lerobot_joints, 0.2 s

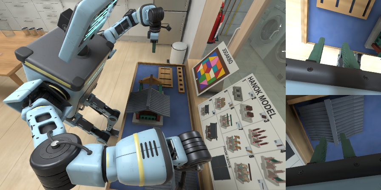R joints 144 34 -117 65 113 -85 105, 637 -304 962, 0 0 -100, -98 -19 0, 31. L joints 148 73 -91 118 109 -108 57, 402 363 1033, 0 0 -100, 15 -99 0, 39. Torso joints 349. Base. Camera 549 -438 1506, -18 62 -76, 96 27 -1
{"right_j1.pos": 144.0, "right_j2.pos": 33.6, "right_j3.pos": -117.5, "right_j4.pos": 65.3, "right_j5.pos": 113.0, "right_j6.pos": -85.4, "right_j7.pos": 105.5, "right_grip.pos": 28, "left_j1.pos": 148.1, "left_j2.pos": 72.7, "left_j3.pos": -91.0, "left_j4.pos": 118.2, "left_j5.pos": 109.1, "left_j6.pos": -107.6, "left_j7.pos": 57.1, "left_grip.pos": 35, "t1.pos": 349.4, "forward.pos": 0.0, "left.pos": 0.0, "turn_left.pos": 0.0}

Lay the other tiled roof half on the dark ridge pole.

{"right_j1.pos": 142.2, "right_j2.pos": 34.1, "right_j3.pos": -118.8, "right_j4.pos": 66.2, "right_j5.pos": 112.6, "right_j6.pos": -82.4, "right_j7.pos": 107.1, "right_grip.pos": 28, "left_j1.pos": 148.3, "left_j2.pos": 72.7, "left_j3.pos": -90.9, "left_j4.pos": 118.2, "left_j5.pos": 109.3, "left_j6.pos": -107.8, "left_j7.pos": 57.1, "left_grip.pos": 35, "t1.pos": 348.1, "forward.pos": 0.0, "left.pos": -0.2, "turn_left.pos": 0.0}
